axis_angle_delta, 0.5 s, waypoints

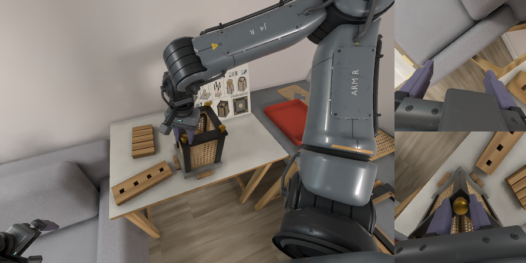R 389 -353 267, 0 0 -100, 98 22 0, 33. L 638 95 127, 25 -7 -96, 0 -100 7, 94. Base. Head -63 48. Camera 196 -70 684, 30 -59 -75, -89 -46 0

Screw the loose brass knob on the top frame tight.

right position: 0.0 0.0 0.0; rotation: 0.02 0.00 1.00 2.4; gripper: 0.0
left position: 0.0 0.0 0.0; rotation: -0.08 0.73 -0.68 0.1
base: 0.0 0.0 0.0
